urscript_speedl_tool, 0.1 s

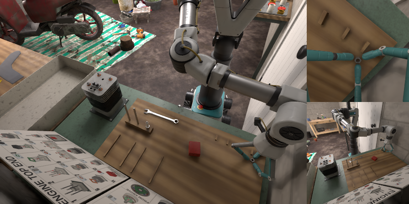R 323 674 221, 0 100 0, 92 0 -39, 21, tips 0 -17 167, 15 9 168, -15 9 167. Base. Camera 662, -6 78 62, 100 7 0

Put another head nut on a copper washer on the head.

speedl(in_tool([0.000, 0.000, 0.000, 0.00, 0.00, 0.00]), a=5)
rq_move(223)
set_thumb([0.000, 0.000, 0.000])
set_index([0.000, 0.000, 0.000])
set_middle([0.000, 0.000, 0.000])
set_base([0.000, 0.000, 0.00])
